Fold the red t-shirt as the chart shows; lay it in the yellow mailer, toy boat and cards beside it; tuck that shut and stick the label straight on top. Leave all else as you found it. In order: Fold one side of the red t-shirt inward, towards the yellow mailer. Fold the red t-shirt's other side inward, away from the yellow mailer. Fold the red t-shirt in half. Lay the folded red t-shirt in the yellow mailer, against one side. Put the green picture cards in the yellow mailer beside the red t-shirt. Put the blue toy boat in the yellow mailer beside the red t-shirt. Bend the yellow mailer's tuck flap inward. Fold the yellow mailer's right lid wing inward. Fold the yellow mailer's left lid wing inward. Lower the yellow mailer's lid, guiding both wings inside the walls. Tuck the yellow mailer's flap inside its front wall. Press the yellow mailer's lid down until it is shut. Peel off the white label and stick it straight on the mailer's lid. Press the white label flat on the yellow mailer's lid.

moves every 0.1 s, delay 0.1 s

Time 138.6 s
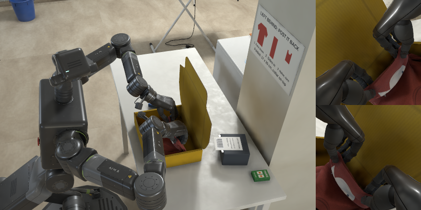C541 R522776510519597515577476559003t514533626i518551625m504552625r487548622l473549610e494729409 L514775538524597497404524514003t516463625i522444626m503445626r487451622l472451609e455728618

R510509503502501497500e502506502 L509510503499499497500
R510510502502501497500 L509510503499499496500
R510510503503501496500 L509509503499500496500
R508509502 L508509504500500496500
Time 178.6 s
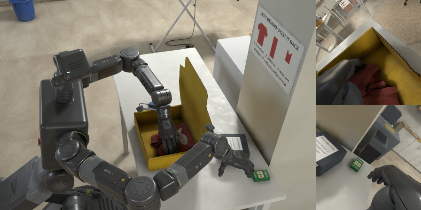C541 R571767460500600500598500518085t515497625i521597626m504597625r487598622l473596606e488723402 L507795518499600503474497597096t515525615i521381616m504381618r488380614l473387596e465740608

L499485500500501500500
L499485500
L499485500
L499484501499500500500
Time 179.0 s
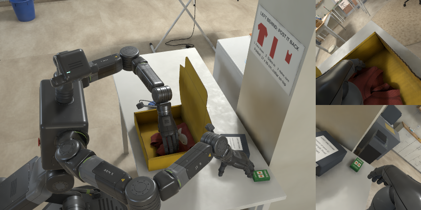C541 R571767460500600500598500518085t515497625i521597626m504597625r487598622l473596606e488723402 L507789518499600503475497597096t515525615i521381616m504381618r488380614l473387596e465738608

L500482502499499500500
L501478504499498500500
L501475505498498500500
L501475507498498500500e495488506
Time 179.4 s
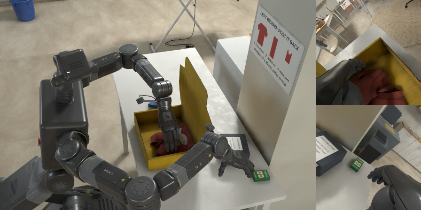C541 R571767460500600500598500518085t515497625i521597626m504597625r487598622l473596606e488723402 L507781519499600501473499596096t515525615i521381616m504381618r488380614l473387596e464735609

L499477510499495499500
L497477514499491499500
L495477519500488500500
L493477523500486500500l499497498
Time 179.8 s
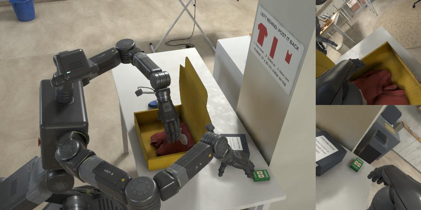C541 R571767460500600500598500518085t515497625i521597626m504597625r487598622l473596606e488723402 L507772524500600500463500593096t515525615i521381616m504381618r488380614l473387596e460729614

L492477525500485500500
L492478525500485500500
L495485517
L497494507500496500500
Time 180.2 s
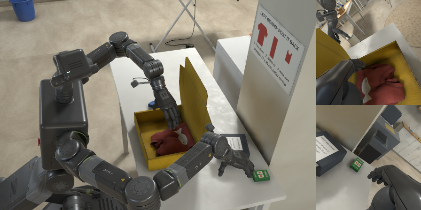C541 R571767460500600500598500518085t515497625i521597626m504597625r487598622l473596606e488723402 L505764533500600500447500585096t515525615i521381616m504381618r488380614l472384593e453724620

hold
hold
L499499500
hold
hold
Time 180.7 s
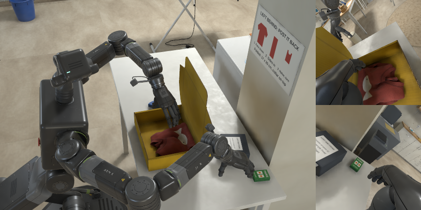C541 R571767460500600500598500518085t515497625i521597626m504597625r487598622l473596606e488723402 L505764532500600500446500584096t515525615i521381616m504381618r488380614l472384593e453724620

hold
L498499500
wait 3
Li500501500m500501500
Lt500497503i498504503m500517503r500508503l500502501
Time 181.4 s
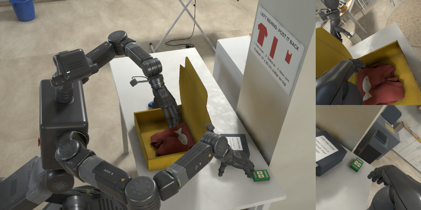C541 R571767460500600500598500518085t515497625i521597626m504597625r487598622l473596606e488723402 L504764532500600500446500584096t515525615i521381616m504381618r488380614l472384593e453724620

Lt501494505i496508505m501554492r500541503l500518510
Lt500490506i495511506m502568470r501573478l504557507
Lt502490505i496510505m502554456r502567453l507573481
Lt500492503m502525469l506555458
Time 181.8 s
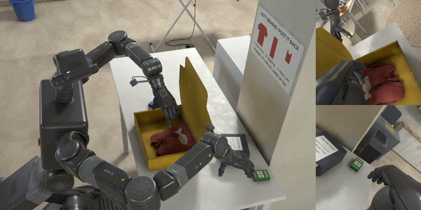C541 R571767460500600500598500518085t515497625i521597626m504597625r487598622l473596606e488723402 L504764532500600500446500584081t516516621i516392622m505449592r489451596l476439601e453724620

Lm501506486r500509472l503523460
Lm500502493r501501493l500502481
Lt499500500r501500498l501500497
Lr501500498l501500498
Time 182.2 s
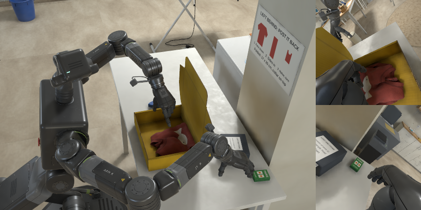C541 R571767460500600500598500518085t515497625i521597626m504597625r487598622l473596606e488723402 L504764532500600500446500584071t516512623i515395624m506456575r490460569l478461562e453724620

Lm500500499
hold
Lr500500498l500500499
L498500499500501500500t500491502i500503501l500500499
L496505493500503500500t500486502i500508502
L494511487500505500500t500484501i500511501
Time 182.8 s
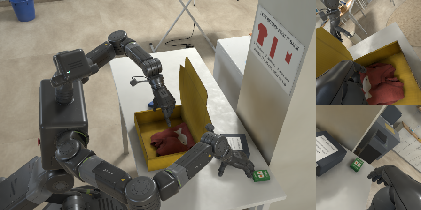C541 R571767460500600500598500518085t515497625i521597626m504597625r487598622l473596606e488723402 L504765532500600500447500585067t515508624i515396624m506456574r490460566l479461560e453725620

L493515483500506500500i500512501e510504491
L492516482500506500500t500499500i500503500
L492515482500506500500t500487500i500515501m500500498r500500498l500499498
L492516483500506500500t500499500i500504500m501500500r499500500l500499500
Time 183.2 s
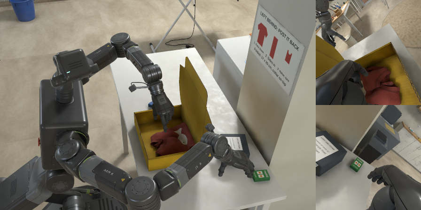C541 R571767459500600500598500518085t515497625i521597626m504597625r487598622l473596606e488723402 L502771525500600500454500589050t515497625i515407626m506456574r490460566l479461560e457726616

L493515484500507500500i500502499m500500501r500500501
L493515486500507500500t500499500i500500499m500500501r500500501
L494515489t500502500i500498500
L495515493499502499500i500499500l500501500
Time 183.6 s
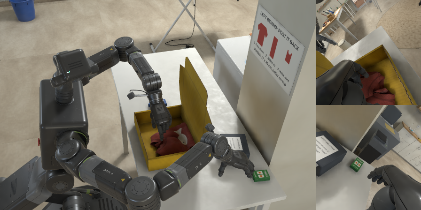C541 R571767460500600500598500518085t515497625i521597626m504597625r487598622l473596606e488723402 L499777519499600501462499592042t515492625i515414625m506456574r490460566l478460560e461730613

L496514495499502499500
L496514496
L497514496500501500500
L497514497500501500500
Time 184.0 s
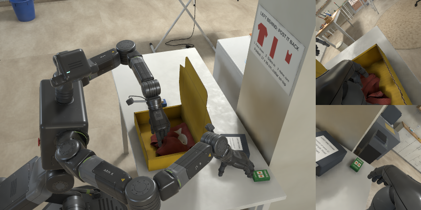C541 R571767460500600500598500518085t515497625i521597626m504597625r487598622l473596606e488723402 L498782517500600500464500593045t516494625i515412625m506456574r490460566l478461560e462733612

L497512499e502504498
L498510500500501500500
L499508500
L499508500
